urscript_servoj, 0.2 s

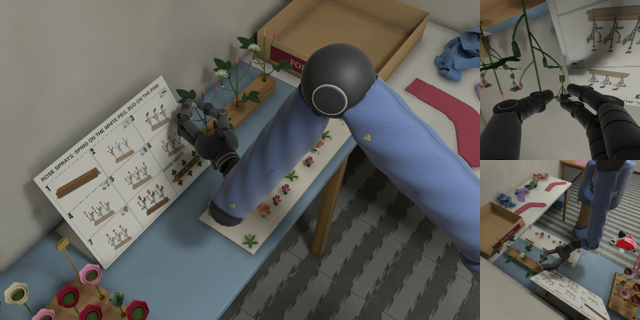R joints -37 145 -27 112 -79 -50 162, 514 -985 208, 13 -99 4, 98 14 15, 17, tips 0 -23 176, 15 21 178, -15 11 179. Torso joints 472. Base. Camera 730 -60 1183, -22 -58 -78, -94 35 0
servoj([-0.6421, 2.5258, -0.4671, 1.9539, -1.3777, -0.8778, 2.8232])
rq_move(227)
set_thumb([0.000, -0.023, 0.176])
set_index([0.015, 0.021, 0.178])
set_middle([-0.015, 0.011, 0.179])
set_torso([0.472])
set_base([0.000, 0.000, 0.0000])

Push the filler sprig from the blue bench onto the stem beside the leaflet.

servoj([-0.6603, 2.5328, -0.4649, 1.9500, -1.3792, -0.8749, 2.7755])
rq_move(252)
set_thumb([0.000, -0.020, 0.175])
set_index([0.015, 0.016, 0.176])
set_middle([-0.015, 0.007, 0.177])
set_base([0.000, 0.000, 0.0008])
